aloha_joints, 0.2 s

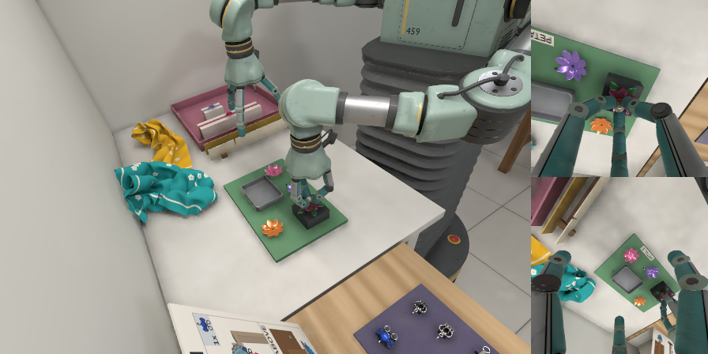R joints 97 42 -92 97 -121 113 105, 519 -228 197, 0 0 -100, -5 100 0, 142, tips 0 -82 147, 71 41 147, -71 41 147. L joints 77 6 -80 70 -143 114 149, 560 -2 71, 0 0 -100, -57 82 0, 11, tips 0 13 147, 12 -7 146, -12 -7 147. Torso joints 360. Base. Camera 902 329 562, -43 -62 -65, -74 66 -14
[1.337, 0.113, -1.401, 1.216, -2.496, 1.986, 2.597, 0.08, 0.000, 0.013, 0.147, 0.012, -0.007, 0.146, -0.012, -0.007, 0.147, 1.699, 0.732, -1.599, 1.693, -2.120, 1.971, 1.832, 1.00, 0.000, -0.082, 0.147, 0.071, 0.041, 0.147, -0.071, 0.041, 0.147, 0.360, 0.000, 0.000, 0.000]

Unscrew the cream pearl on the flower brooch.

[1.347, 0.116, -1.421, 1.218, -2.467, 1.961, 2.478, 0.07, 0.000, 0.014, 0.147, 0.012, -0.007, 0.146, -0.012, -0.008, 0.147, 1.699, 0.732, -1.599, 1.693, -2.120, 1.971, 1.832, 1.00, 0.000, -0.082, 0.147, 0.071, 0.041, 0.147, -0.071, 0.041, 0.147, 0.360, 0.000, 0.000, 0.000]
